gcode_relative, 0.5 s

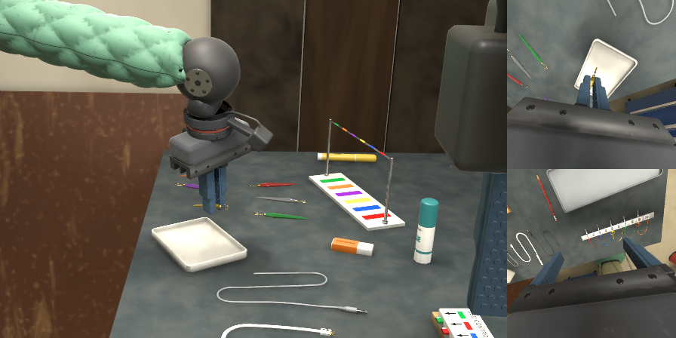R 671 116 320, 0 0 -100, 0 -100 0, 110. L 474 799 76, 2 18 -98, -68 -72 -15, 7. Camera 581 -64 457, -5 93 -35, 100 7 2

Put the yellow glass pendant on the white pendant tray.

T2 G91 G1 X-13.6 Y-10.1 Z-18.3 A2.7 B12.5 C-8.5 S4.1
